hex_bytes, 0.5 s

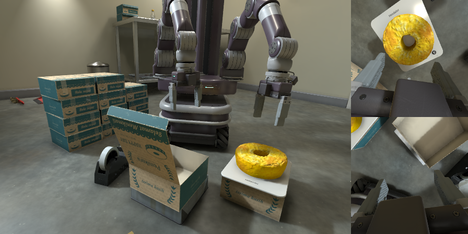R 43 180 701, 3 100 -3, -90 1 -44, 94. L 319 199 621, -6 100 -5, -27 4 96, 94. Camera 496, 1 31 95, 100 -2 0

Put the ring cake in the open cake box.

B2D3919C582B84B4F10005EC4F78F4804889DCF000
